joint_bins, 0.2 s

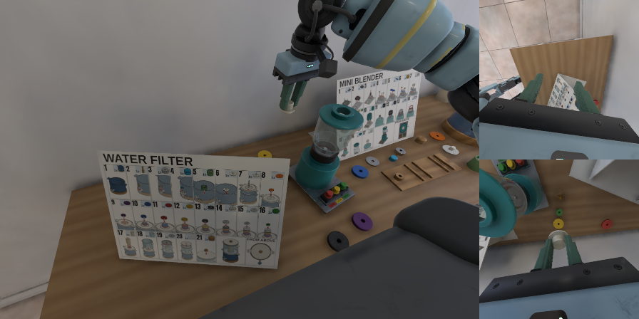R joints 126 51 -81 94 -87 99 -143, 552 -304 296, 12 2 -99, -11 99 1, 24. L joints 134 61 -85 106 -76 107 -63, 461 335 328, -1 0 -100, 94 -34 -1, 61. Torso joints 394. Base. Head -21 48. Camera 192 -28 556, 63 -24 -74, -36 -93 0

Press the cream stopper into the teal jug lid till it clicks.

138 144 132 134 134 141 125 2 128 128 128 128 128 128 128 143 128 128 128 128 128 128
